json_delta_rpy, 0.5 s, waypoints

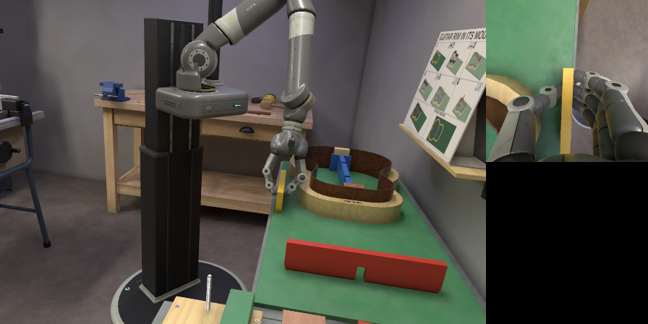R 456 30 926, 16 -31 -94, -79 -61 7, 12, tips 0 -19 175, 30 17 178, 0 17 178, -30 17 178. Base. Camera 1114 -776 1346, -68 66 -32, 68 73 7

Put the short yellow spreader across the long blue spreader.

{"arm": {"position": {"x": -0.9, "y": -0.3, "z": 19.9}, "grip": 0.00, "thumb": {"thumb_x": 0.0, "thumb_y": 25.7, "thumb_z": -12.4}, "index": {"index_x": 0.0, "index_y": -15.1, "index_z": -6.0}, "middle": {"middle_x": 0.0, "middle_y": -16.0, "middle_z": -6.0}, "ring": {"ring_x": 0.0, "ring_y": -13.9, "ring_z": -5.0}}}
